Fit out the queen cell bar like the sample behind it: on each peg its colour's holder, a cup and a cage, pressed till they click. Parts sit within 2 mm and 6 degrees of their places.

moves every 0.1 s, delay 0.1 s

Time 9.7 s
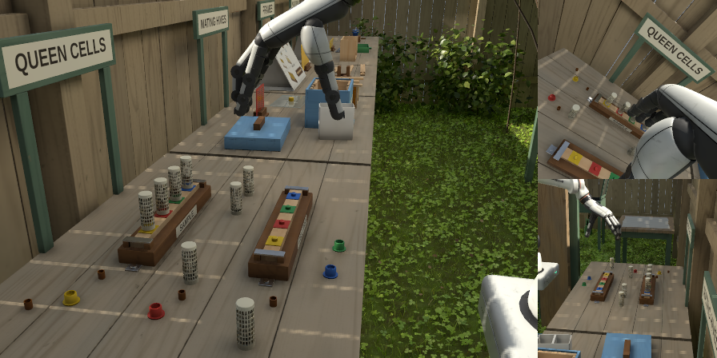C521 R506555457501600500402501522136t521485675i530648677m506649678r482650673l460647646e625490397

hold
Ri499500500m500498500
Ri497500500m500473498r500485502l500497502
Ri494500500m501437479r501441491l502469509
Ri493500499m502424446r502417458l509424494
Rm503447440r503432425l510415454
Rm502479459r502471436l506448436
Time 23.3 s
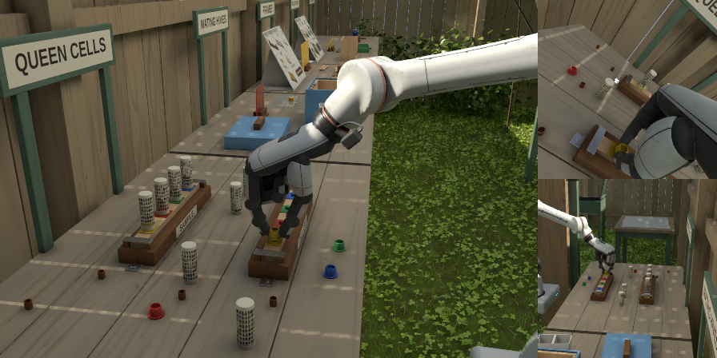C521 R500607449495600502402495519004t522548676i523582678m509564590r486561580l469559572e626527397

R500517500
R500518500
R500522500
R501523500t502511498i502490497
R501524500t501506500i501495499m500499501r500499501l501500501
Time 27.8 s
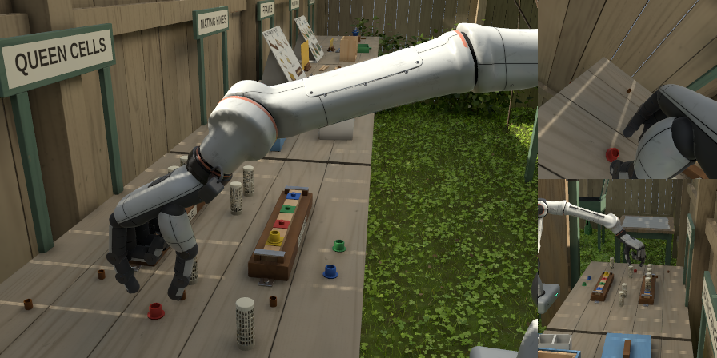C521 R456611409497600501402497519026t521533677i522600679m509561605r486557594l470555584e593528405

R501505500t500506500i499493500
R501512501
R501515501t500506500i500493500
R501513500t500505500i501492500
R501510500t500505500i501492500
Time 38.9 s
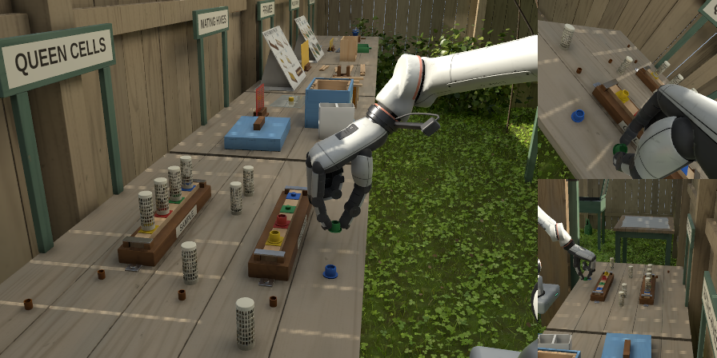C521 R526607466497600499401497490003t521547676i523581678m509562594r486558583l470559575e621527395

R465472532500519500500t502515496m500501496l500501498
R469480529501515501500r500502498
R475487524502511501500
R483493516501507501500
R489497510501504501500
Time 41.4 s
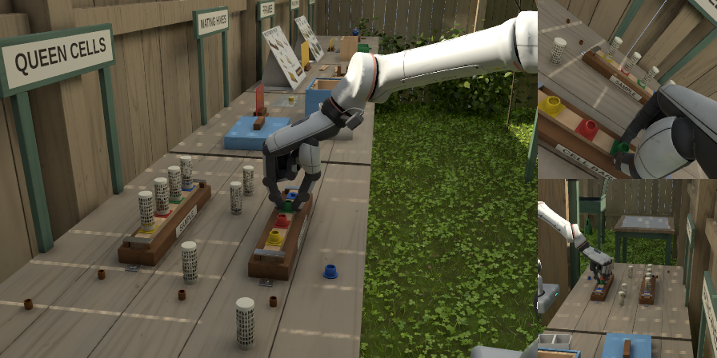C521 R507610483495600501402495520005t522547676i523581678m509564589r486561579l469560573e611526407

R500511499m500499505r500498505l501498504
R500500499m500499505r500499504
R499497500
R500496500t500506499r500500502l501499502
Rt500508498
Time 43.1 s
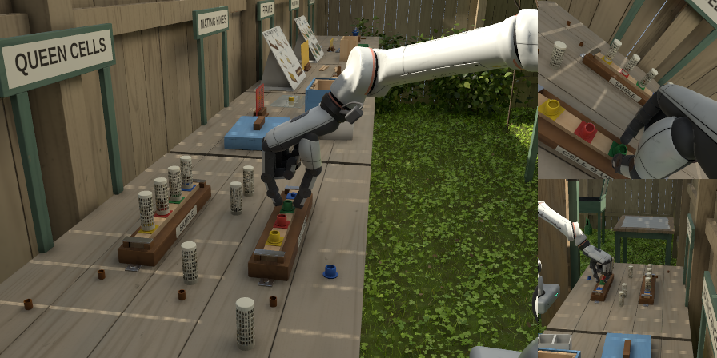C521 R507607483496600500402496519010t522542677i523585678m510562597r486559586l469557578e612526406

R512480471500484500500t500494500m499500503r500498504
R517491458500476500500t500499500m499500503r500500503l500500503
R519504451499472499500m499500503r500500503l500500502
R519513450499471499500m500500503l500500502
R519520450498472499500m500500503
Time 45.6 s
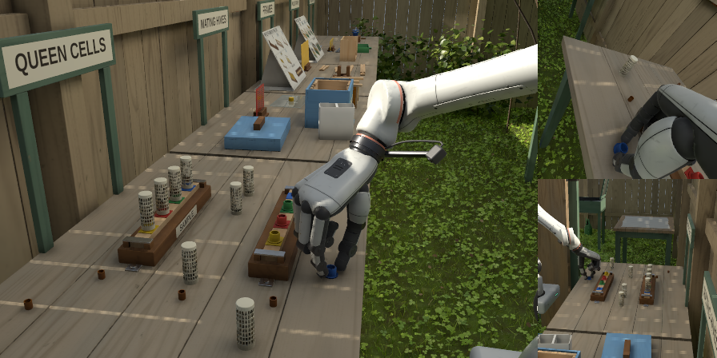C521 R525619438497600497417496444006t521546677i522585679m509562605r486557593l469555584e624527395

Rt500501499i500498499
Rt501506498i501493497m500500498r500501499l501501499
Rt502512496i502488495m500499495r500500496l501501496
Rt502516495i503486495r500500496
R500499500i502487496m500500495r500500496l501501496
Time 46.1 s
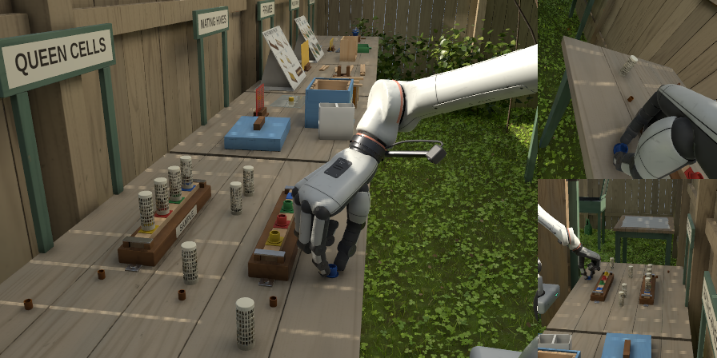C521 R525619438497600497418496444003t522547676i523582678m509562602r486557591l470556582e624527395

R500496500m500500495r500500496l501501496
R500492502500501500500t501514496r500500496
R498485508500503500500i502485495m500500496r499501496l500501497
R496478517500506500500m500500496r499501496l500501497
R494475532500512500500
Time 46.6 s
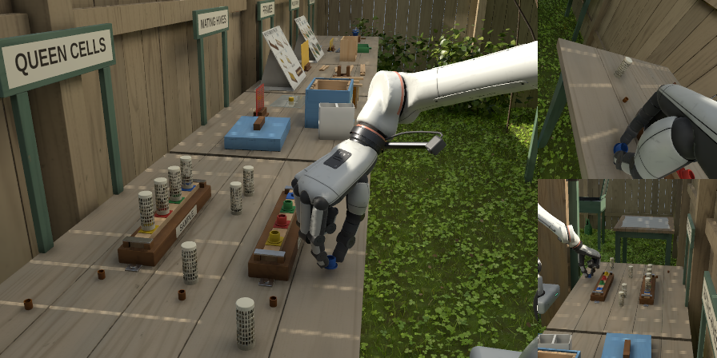C521 R524614440497600497416496446003t522548676i522583678m509562596r486558584l470558576e624527395

R492475544500517500500i502486495m500500496r500501497l500501497
R489477551500521500500
R488480553500523500500m500501497r500502498l500501498
R489482555501523500500
R489484557502523500500m500502498r499502499
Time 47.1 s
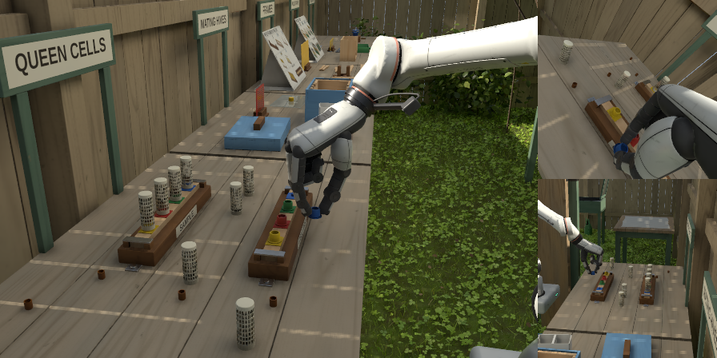C521 R518602465497600497402496479003t522548676i522582678m509563591r486559580l469559573e618526399

R488486558502522500500
R488488555502520501500
R489491548502516501500
R492494538502511501500
R495497526502506500500
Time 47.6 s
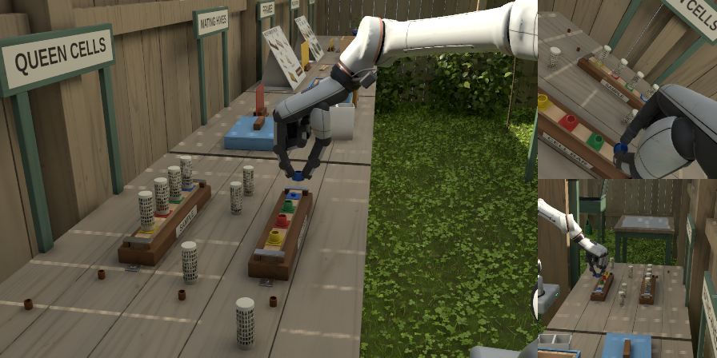C521 R512595494497600498401497514004t522548676i522582678m509565589r485560580l469559572e609526411

R497498515502503500500
R498499506
R500499501
hold
R501500499501500501500
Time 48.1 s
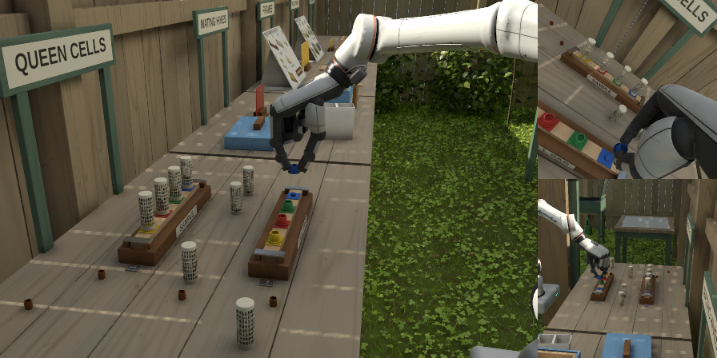C521 R511595500497600500402497519004t522548676i522582678m509565589r485560580l469559572e606527415

hold
R500499500
R500500500
R499508499501500500500
R499516499502500500500
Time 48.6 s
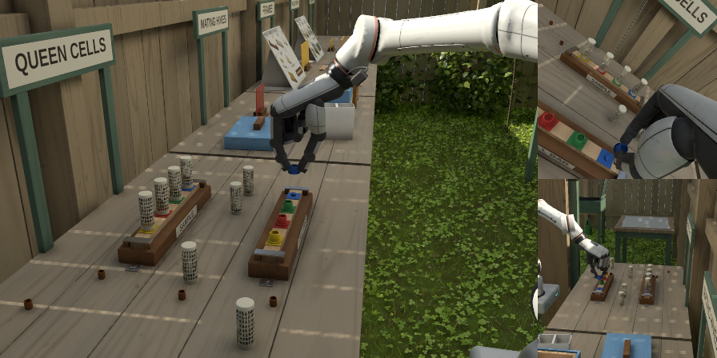C521 R510596500496600501402496519004t522548676i522582678m509565589r485560580l469559572e607527414

R499520499
R500519500
R501517499
R501511499
R501507500
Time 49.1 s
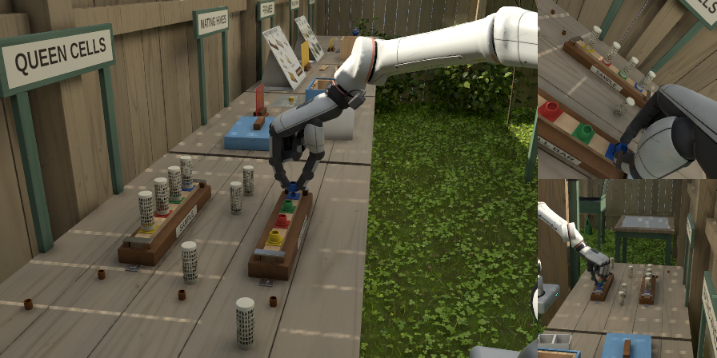C521 R510605500496600502402496519004t522548676i522582678m509565589r485560580l469559572e606527415

R500505500
R500510499
R500515499
R500517500
R500518500
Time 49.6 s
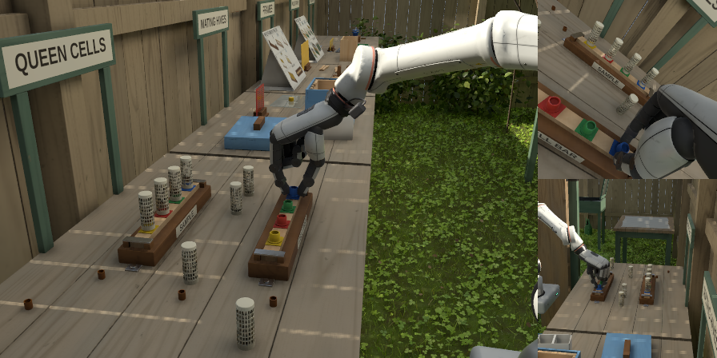C521 R510609500495600503402495519004t521547676i523581677m509565589r485560580l469559572e606527415

R500522500
R500524500t502512497i502490497
R500524500t501506499i501495499m500499502r500500501l501499501
R500522500m500498504r500499503l501498503
R500511500i500495499m500498505r500499504l501498504
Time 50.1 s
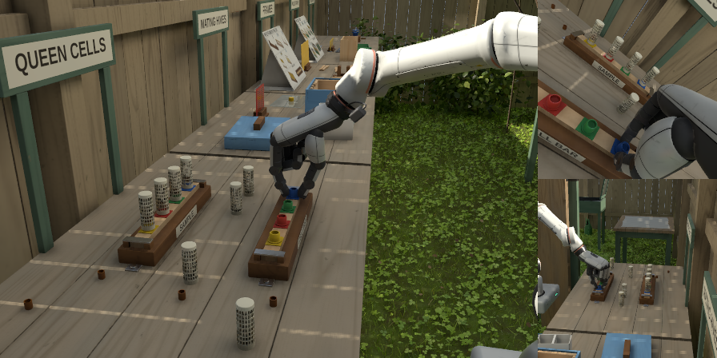C521 R510610500495600503402495519004t521547676i523582678m509563591r486560581l469558574e606527415

R500500500m500499505r500499504l501499504
R499497500
R499497500
Rt501508498i501494498r500500501
Rt501509498i501493498r500500499
Rt501510497i501492497m500500499l501500499
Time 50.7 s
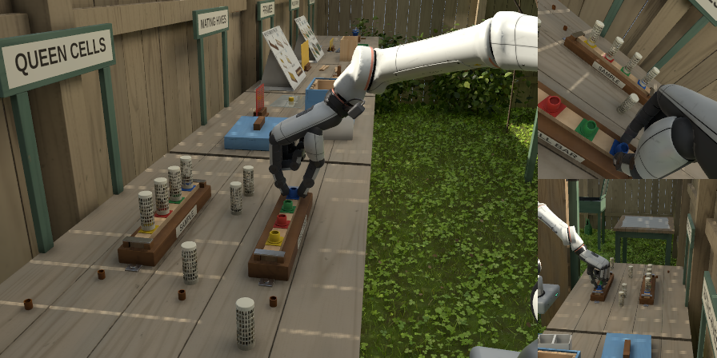C521 R510609500496600502402496519004t521547677i523582678m509562596r486559585l469557578e606527415

Rt501511497i501491497m500500498r500500498
Rt501509498i501493498
Rt500503499i500498499m500500501r500501500l500500501
R501500499t500499500i500501500r500500501
Rt500499500i500502500
R500499500t500498500i500502500
R500494500t500497500i499502500
R499489498t500494500i499507500m500500501r500500501l500500501
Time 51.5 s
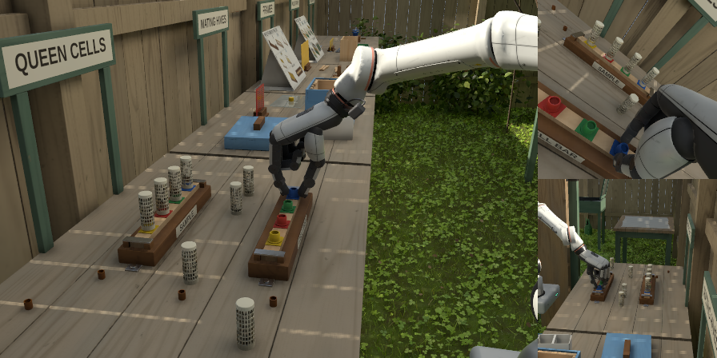C521 R510609500496600502402496519007t521545677i523583678m510562596r486559585l469557578e606527415

R490486490t501490500i499513500m500499504r500498504l501499503
R478486480i499513500m499498505r500498505l501498504
R465485471m499499505r500498504l501498504
R456483464500500500500t500507500i500497500m499501506r500500505l501500504
R453484461i501489500m500501504
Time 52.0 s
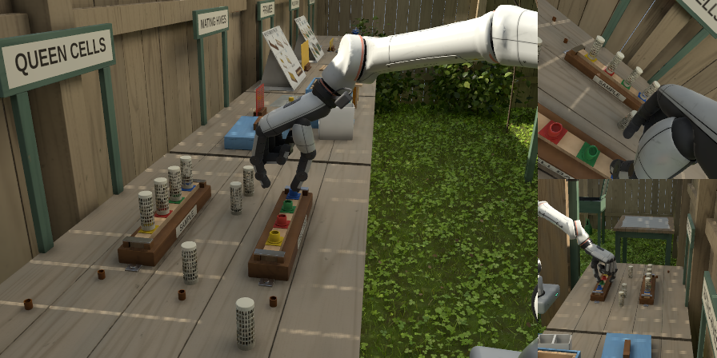C521 R499601490497600502402496519024t521534677i521598678m509561602r486557591l470555582e605527413

R453485460t500507500
R451486459t500505500i500496500
R451488460499500501500t500504500i500497500
R453489461t500504500
R453491461t500503499i500496499m500500499r500500499
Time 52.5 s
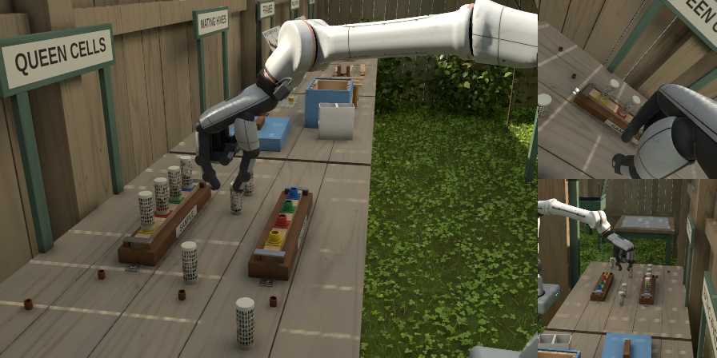C521 R475595471498600502402497519009t522544677i522588678m509562605r486557594l470556584e598528414

R452492460t500502500i500499500m499500500r499500500
R452495460t500505499i500497499m500500499r500500499
R452497460t500509498i501492498m500500496r500500496l500500497
R452499460t499499500i499501500m500500501r500500501l500499500
R453502461r500500502l500500501
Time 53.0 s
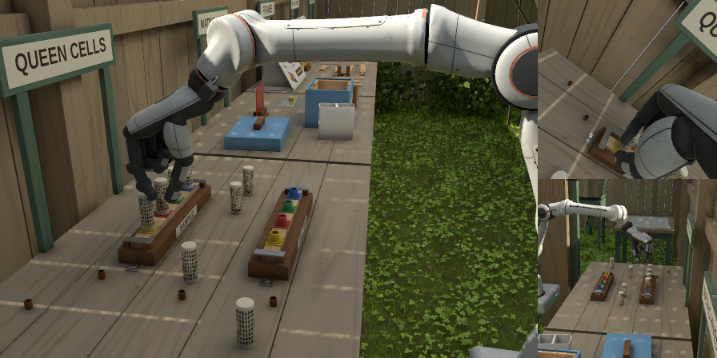C521 R446591447498600502402498519000t522553675i523580676m509562602r486557591l470556583e578534414

R452506461i499505502r500500502
R453511462
R453515462499500502500
R456522464
R459527466
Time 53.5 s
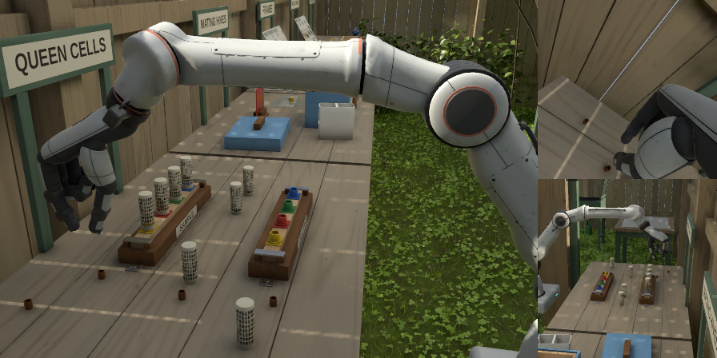C521 R422596427498600502402498520005t521547676i522586678m509562606r486557594l470556585e559545412

R468529474
R477526482
R486519490
R492512495
R497505499
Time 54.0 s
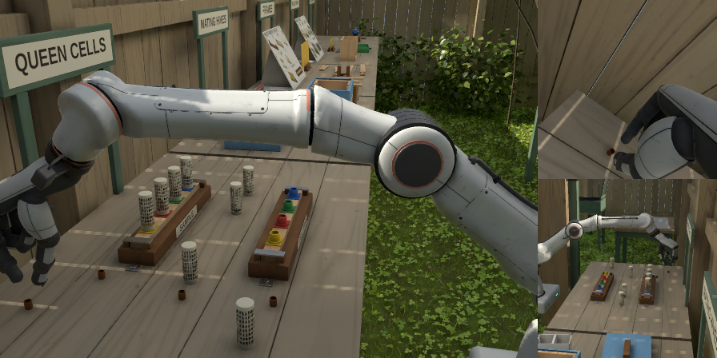C521 R406610413497600501402497519005t521547676i522586678m509562606r486557594l470556585e544559407

hold
hold
hold
hold
hold
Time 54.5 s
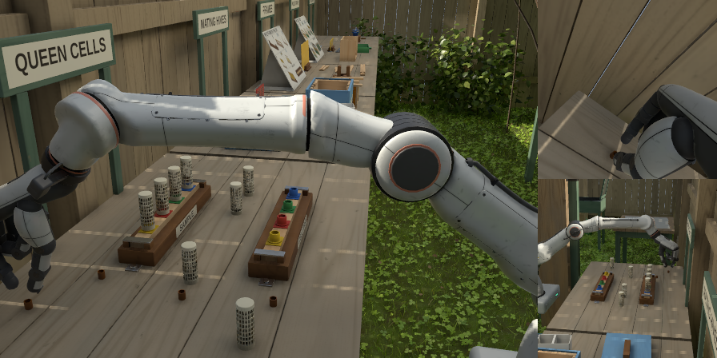C521 R405611413496600501402496519005t521547676i522586678m509562606r486557594l470556585e544560407

R502498501
hold
R502498501
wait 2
R501507501
R501514501
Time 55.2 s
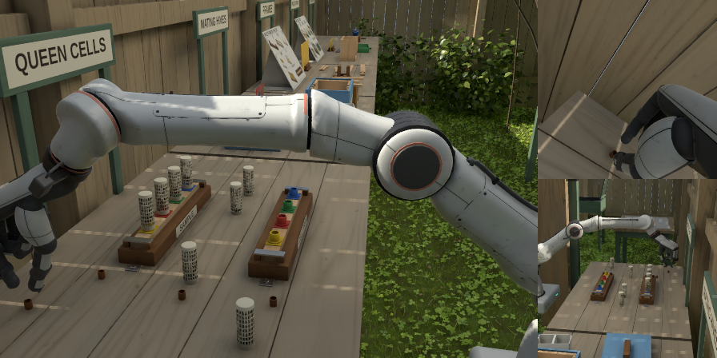C521 R405611413496600501402496519005t521547676i522586678m509562606r486557594l470556585e544559407

R501516501
R502512501
R502509501
R501506501
hold
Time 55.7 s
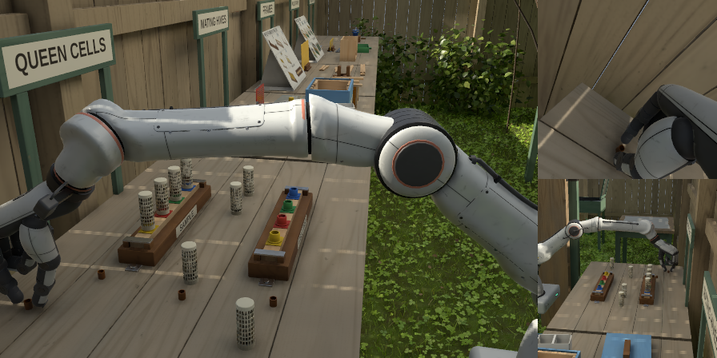C521 R405619413496600501402496519005t521547676i522586678m509562606r486557594l470556585e545558407

R501500500
Rt500503500i500496500
Rt501505500i501494500
Ri501494500
Rt501504500i501494500
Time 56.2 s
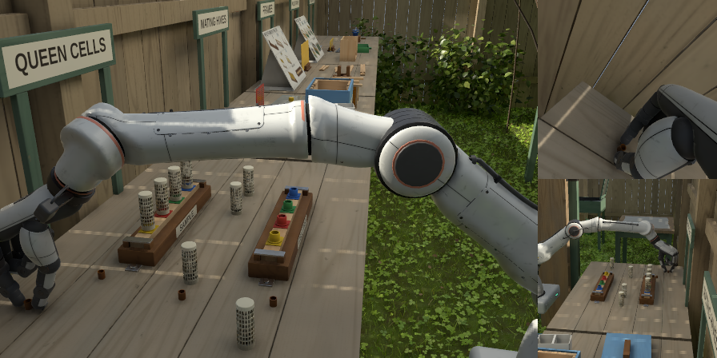C521 R405619413496600501402496519001t521549676i522582679m509562606r486557594l470556585e545558407

Rt500502500i500496499m500500499
Rt501506498i501493497m500500497r500501497l501500498
Rt501510497i502490496m500499495r500500496l501500496
Rm500500495r500500496l501501496
Rt501511497i501490497m500500495r500500496l501501496
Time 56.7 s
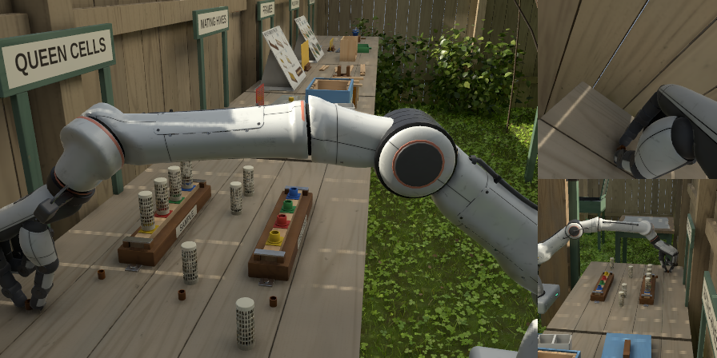C521 R405619413496600501402496519000t521551677i523579678m509561602r486557591l470556582e545558407

Rt501510497i501490497m500500496r500500496l501501496
Rm500500496r500501496
Rm500500496r500501496l500501497
Rm500500496r499501496l500501497
Rm500500496r499501496l500501497
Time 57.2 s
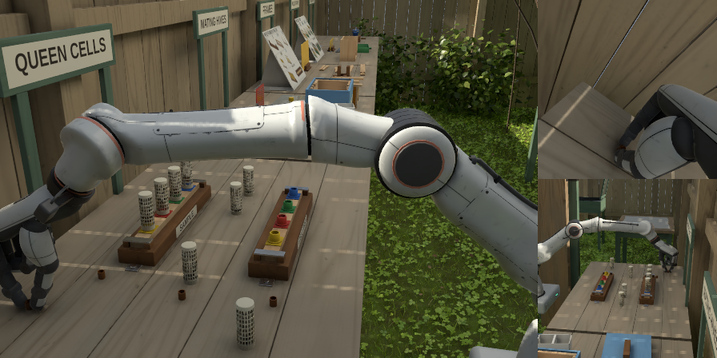C521 R405619413496600501402496519000t521551676i523579678m509562596r486558585l470557577e545558407

R501496501m500500496l500501497
R502491501m500501496r500502498l500501498
R508482503
R516475506m500502498r500502498
R529471511
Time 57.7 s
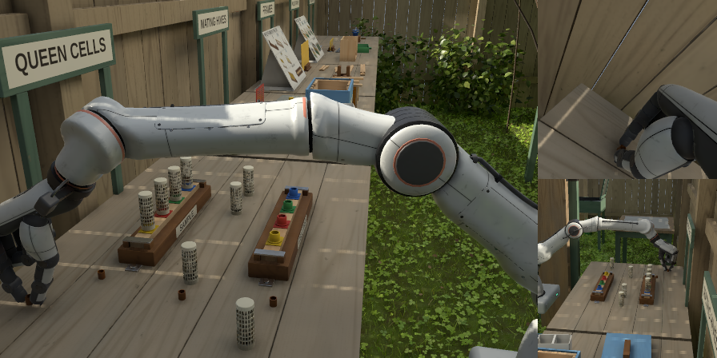C521 R406616414496600501402496519000t521551676i523579678m509563590r486560581l469559573e546557407

R541473515
R550476518
R553481520
R555485520
R557488521
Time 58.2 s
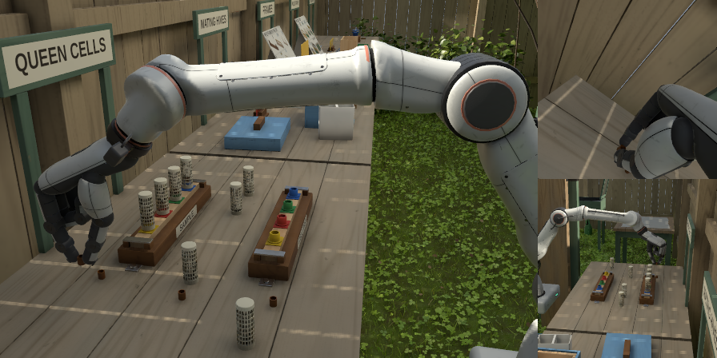C521 R428603422495600501402495519000t521551676i523579678m509564589r486560579l469559572e568539409

R557490521
R556492521
R557493521
R556495520
R556497520
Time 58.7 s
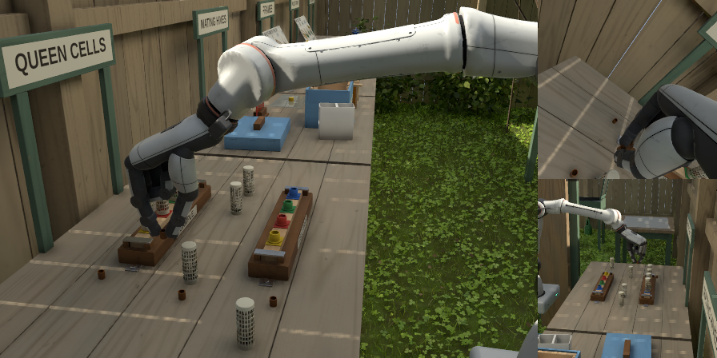C521 R461598434494600501402494519000t521551676i523579678m509564589r486560579l469559572e601527408

R557498521
R557499522
R555501521
R547503517
R538504514
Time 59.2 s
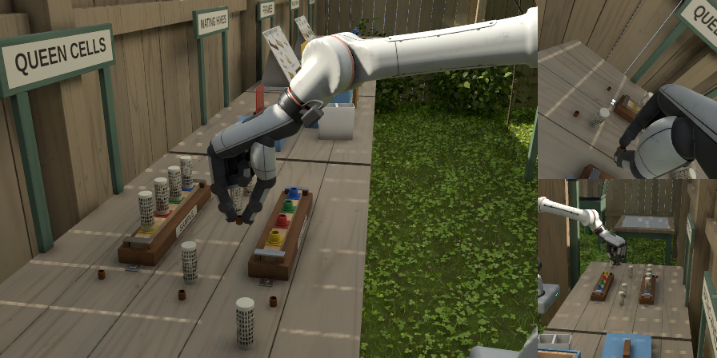C521 R488598444494600501402494519000t521551676i523579678m509564589r486560579l469559572e620526402

R525503510
R515502506
R507502503
R502500501500499498500
hold
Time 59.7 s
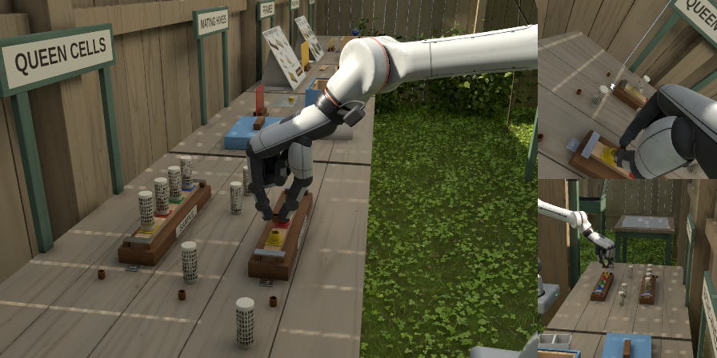C521 R501599449495600501402495519000t521551676i523579678m509564589r486560579l469559572e627527397

hold
hold
hold
R500500500
R499500500
hold
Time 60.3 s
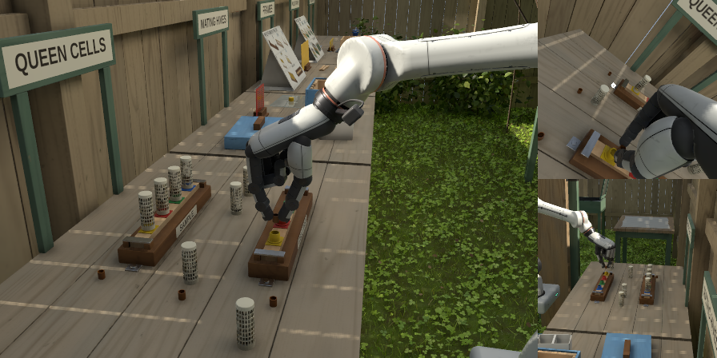C521 R501599449497600501402497519000t521551676i523579678m509564589r486560579l469559572e626527397

hold
hold
R500506500
R500512500
R500512500
R501509500
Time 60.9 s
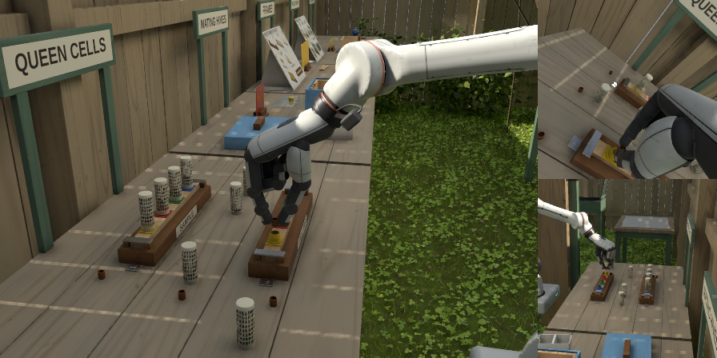C521 R500602449497600501402497519000t521551676i523579678m509565589r486560579l469559572e626527398

R501506500
R500504500
R500506500
R500508500
R501510500
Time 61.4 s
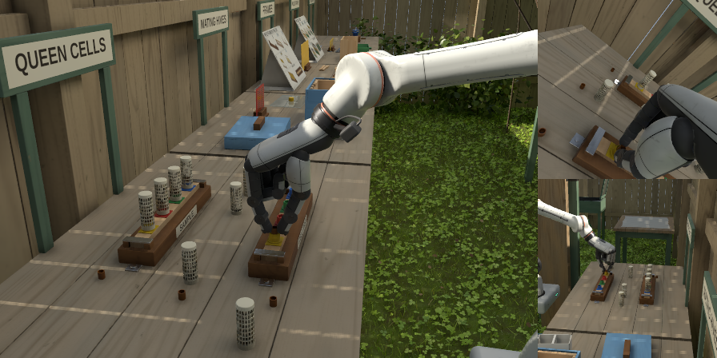C521 R500605449497600501402497519000t521551676i523579678m509564589r486560579l469559572e625527398

R501512500
hold
R501509500
R501503500t501506499i501494498m500499502r499500501l501500501
R501496500m500498504r500499503l501499502
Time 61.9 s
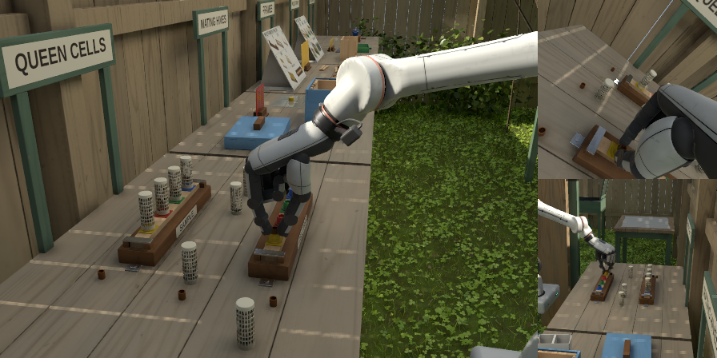C521 R500606449496600501402496519000t521551676i523579678m509564589r486560579l469559572e626527398

R501496500
R500496500t501508498i501491497l501499502
Rt501509497i502489497m500501500
Rt501511497i502488497m500501498r499501499l500501499
R501497500t501508498i501491498l500501499
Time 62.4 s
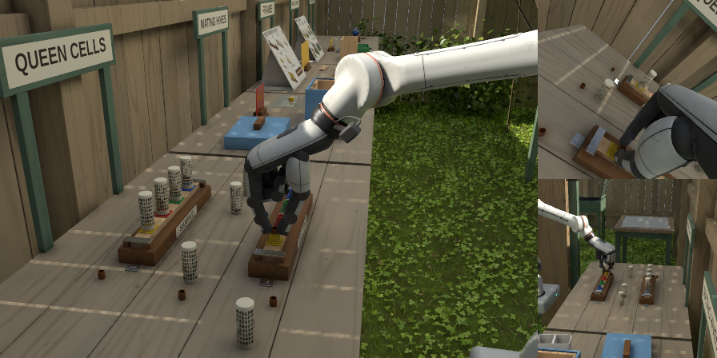C521 R500606449497600501402497519000t521551677i523579678m509563593r486559583l470558575e625527398

R501499500t500503499i500497499m500499500r500500499
R501500500t500499500i500501499m500499502r501499501l501499501
Rt500499500i500502499
Rt500498500i500502500
Rt500498500i499503500
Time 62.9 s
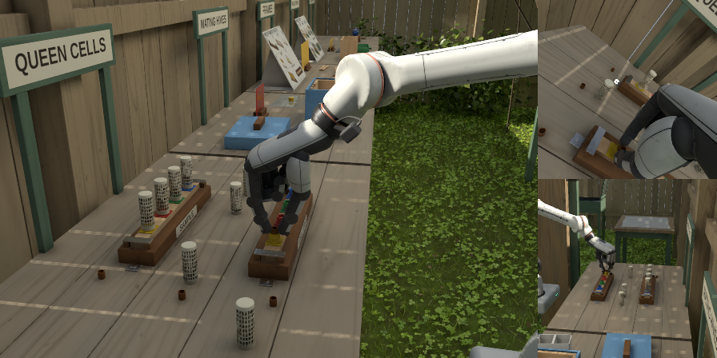C521 R500605449497600501402497519001t521549677i523581678m509563593r486559583l470558575e626527398

R500499500t500496500i499505500m500500502r500500501l500500501
R500495500t500498500m500499506r500498504l501498504
R498490498500499500500t501500500m500499507r500497505l501497504
R490485492500494500500m500499507r500497505l501497504
R480484485500488500500r499500503l500500502
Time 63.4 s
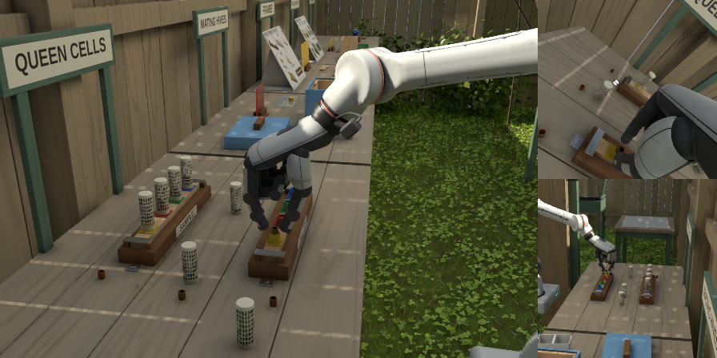C521 R500603448497600501402497518006t521546677i522586678m509562599r487557587l470556578e626527398

R471487478500480500500m499500503r499500503l500500503
R465492473499475500500m499501503r500500503
R461497470499473501500r500500503l500500503
R460503469499472501500
R460512469499474501500r500501502l500501502
